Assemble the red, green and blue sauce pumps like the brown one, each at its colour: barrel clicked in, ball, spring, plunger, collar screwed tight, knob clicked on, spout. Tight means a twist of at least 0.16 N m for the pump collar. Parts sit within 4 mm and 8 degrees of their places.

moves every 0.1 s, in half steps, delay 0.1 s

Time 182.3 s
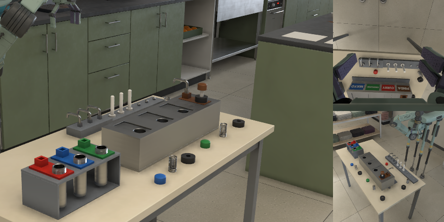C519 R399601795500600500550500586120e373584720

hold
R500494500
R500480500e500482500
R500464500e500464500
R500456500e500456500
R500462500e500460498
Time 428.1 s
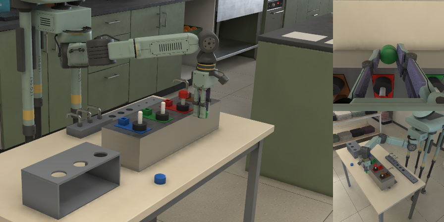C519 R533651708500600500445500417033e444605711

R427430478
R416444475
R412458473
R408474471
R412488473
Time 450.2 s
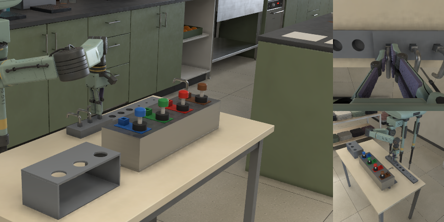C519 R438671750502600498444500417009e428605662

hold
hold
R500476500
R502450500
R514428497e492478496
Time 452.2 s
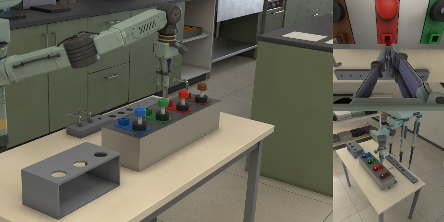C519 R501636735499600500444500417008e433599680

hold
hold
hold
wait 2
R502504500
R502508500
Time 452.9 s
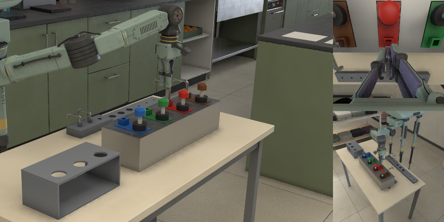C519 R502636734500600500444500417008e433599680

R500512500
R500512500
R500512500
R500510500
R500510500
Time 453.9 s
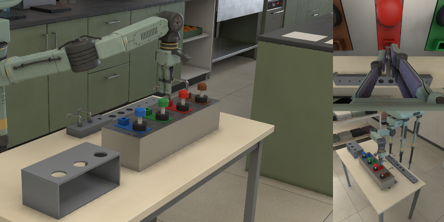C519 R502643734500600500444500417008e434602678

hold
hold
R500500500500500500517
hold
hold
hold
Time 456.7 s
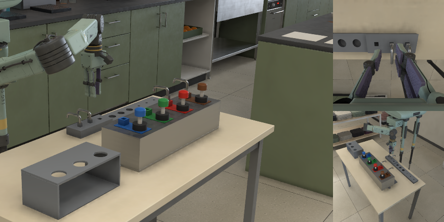C519 R434651739503600498444500417029e418596651

R490528501
hold
hold
hold
R500516500e506516500
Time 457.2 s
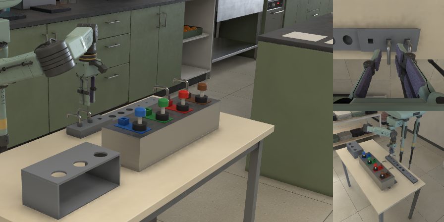C519 R430657739502600499444500417029e418598650

R500534500
R500546500
R500546500
R500542502
R500536500
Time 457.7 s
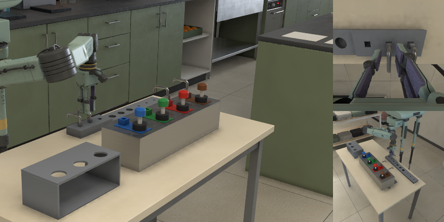C519 R430667739502600499444500417030e420603650

R500520500
hold
hold
R500500500500500500470
hold
hold
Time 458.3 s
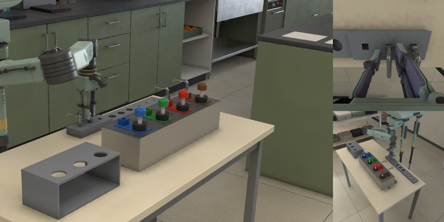C519 R430671739502600499444500417028e420605650

hold
hold
hold
hold
hold
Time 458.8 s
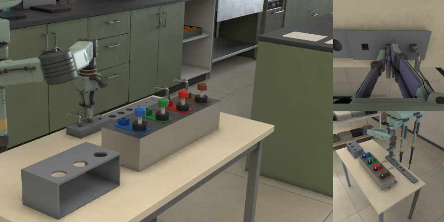C519 R430671739502600499444500417009e420605650

hold
hold
R500476500
R500450500
R508428496
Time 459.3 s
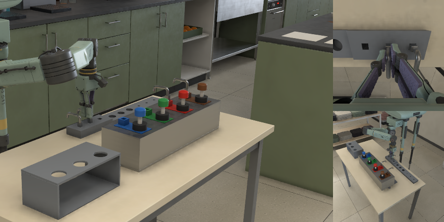C519 R430669739502600499444500417008e420604650

R521418489e486476493
R545420473500500502500
R564430460
R579448451
R587462449500500500500
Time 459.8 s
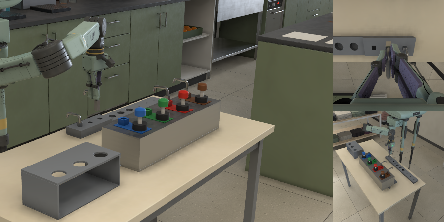C519 R439649734501600499444500417008e416598648

R591468447e498508492
R591472445500500500500
R593472445
R591474447
R591474447
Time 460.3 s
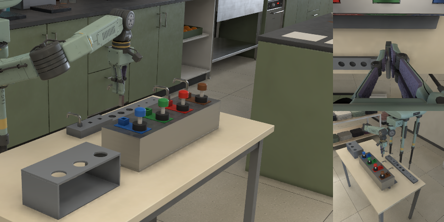C519 R463640720500600500445500417008e415599646

R585478449500500498500
R570490458
R548506471
R525508487
hold
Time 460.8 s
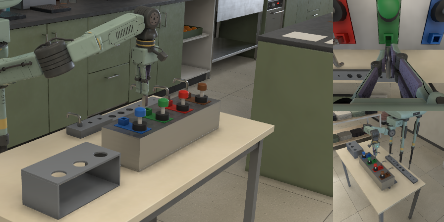C519 R483636708500600500444500417008e418599650

hold
hold
R500502500
R500504500
R500508500
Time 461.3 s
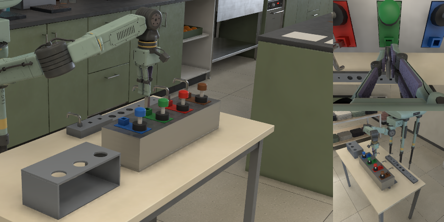C519 R484637707500600500445500417008e418599650

R500510500
R500510500
R500510500
R500512500
R500512500
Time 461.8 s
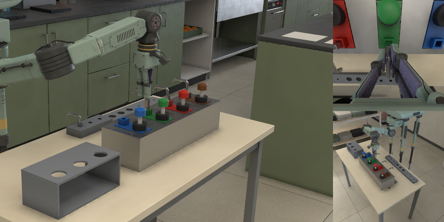C519 R484639707500600500445500417008e418600649

R500512500
R500510500
R500510500e504512500
R500512500
hold
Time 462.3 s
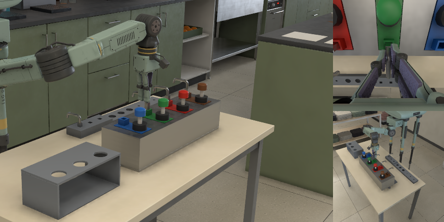C519 R484642707500600500444500417008e418602649

hold
hold
hold
R500502500500502502517
hold
R500500500500500500500
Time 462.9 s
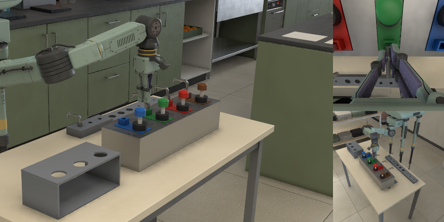C519 R484643707500600500444500417010e419603649

R500500500
hold
hold
hold
hold
R496474502
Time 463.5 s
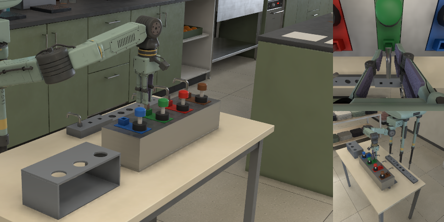C519 R484643707500600500444500417025e419603648

R486450505500500500504
R457438514
R427446524
R408468531498500498500
R398490534
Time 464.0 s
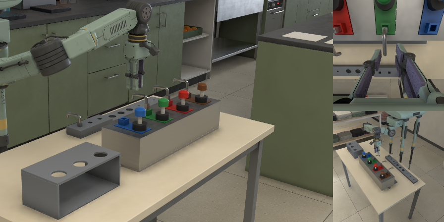C519 R473631711501600500444500417029e415597648

R394508536e474498473
R394516536
R396522536
R396528534
R398540532
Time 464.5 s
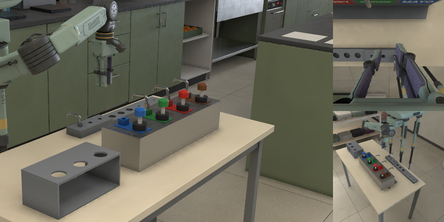C519 R445634721502600499444500417030e408594642

R406552531e496510492
R423570526500500500500e504518494
R441582521e508522496
R465576512
R484558505
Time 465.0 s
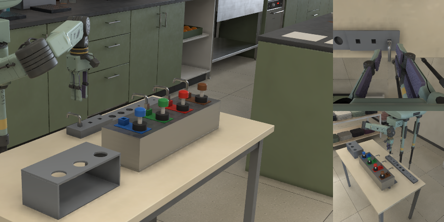C519 R424651727503600498444500417029e407596639

R494532502
R498510502
hold
R500500500
R500502500
R500518500
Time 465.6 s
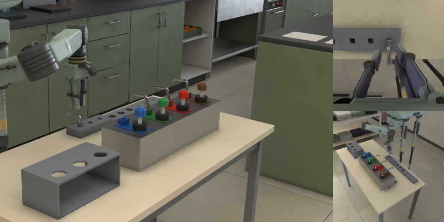C519 R423657728502600499444500417029e408599639

R500534500
R500542500
R500546500500498500500
R500542500
R500534500e508520498
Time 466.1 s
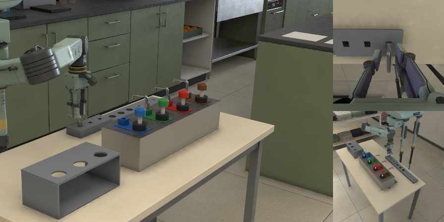C519 R423667728502600498445500417029e409602639

R500518500
R500506500
hold
R500500498500500500470
hold
R500500500
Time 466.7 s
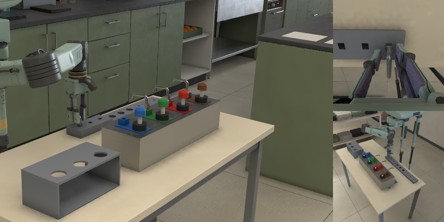C519 R423671728502600499445500417029e410604639

hold
hold
hold
hold
hold
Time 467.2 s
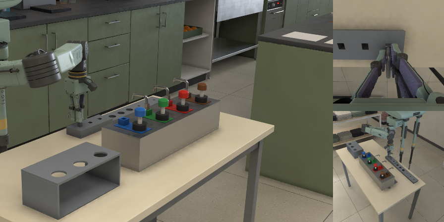C519 R423671728502600499445500417009e410604639

hold
hold
hold
hold
R500476500
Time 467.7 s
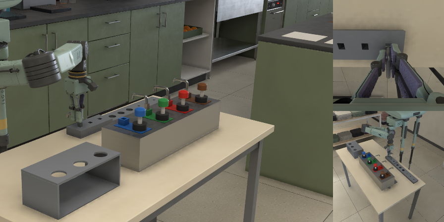C519 R423671728502600499445500417008e410604639

R502450498
R509430489
R521422479
R540428458e469494476
R557440439500500502500
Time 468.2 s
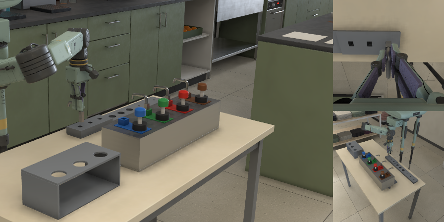C519 R425657725502600499445500417008e406599637

R564456428
R570464422
R572466422
R572468422500500500500
R572468420e475482491
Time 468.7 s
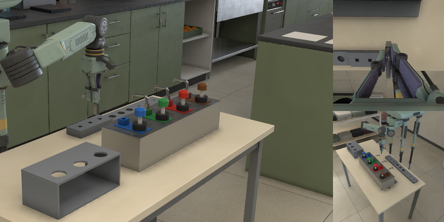C519 R442645707501600500445500417008e397601630

R572468420e480476497
R572468422e492484502
R570472424e502494504
R555486439500502500500
R536504462
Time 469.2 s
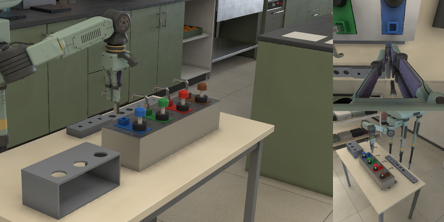C519 R461636686500600500445500417008e394599629

R519508481
hold
hold
R500500500
hold
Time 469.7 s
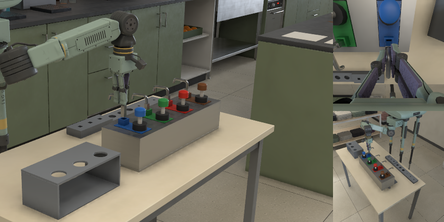C519 R466636680500600500444500417008e395599629

R502504498500498500500
R502508498
R502510498
R500510500
R500510500
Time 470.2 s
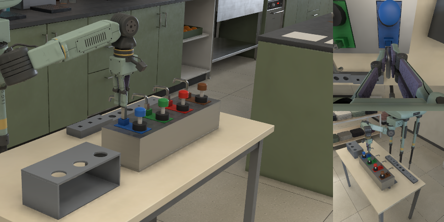C519 R466638680500600500445500417008e395600629

R500512500
R500512500
R500512500
R500510500
R500510500
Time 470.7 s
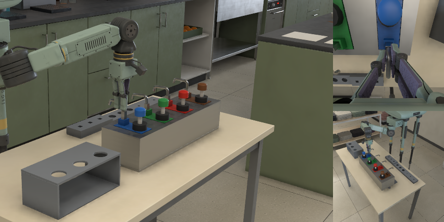C519 R466641680500600500445500417008e395602629

R500510500
hold
R500502500
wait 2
R500502500500500500517
hold
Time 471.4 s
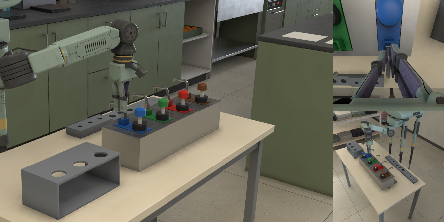C519 R466643680500600500445500417008e395602628

hold
hold
hold
hold
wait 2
R500476500
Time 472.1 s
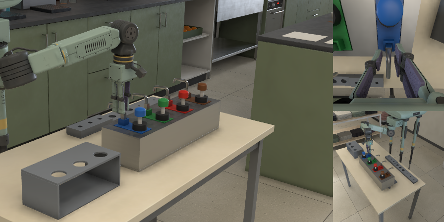C519 R466643680500600500445500417025e395603628

R500450500
R500424500
R500412500500500500534
R500422500
R500444502
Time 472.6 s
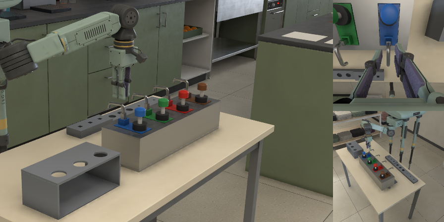C519 R466629680500600500445500417026e395595631

R500474500
R500492498
hold
hold
hold
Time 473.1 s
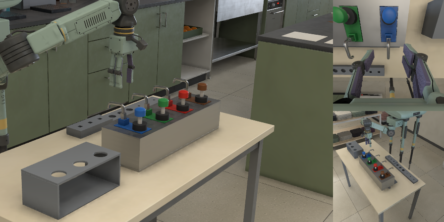C519 R466621680500600500445500417059e395591633

hold
hold
hold
hold
hold
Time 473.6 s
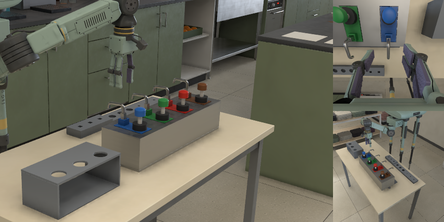C519 R466621680500600500445500417060e395591633

hold
hold
hold
hold
hold
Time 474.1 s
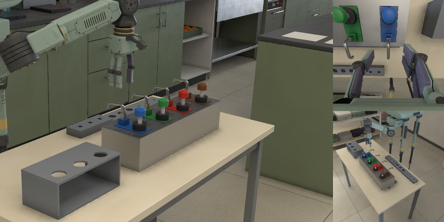C519 R466621680500600500445500417060e395591633

done
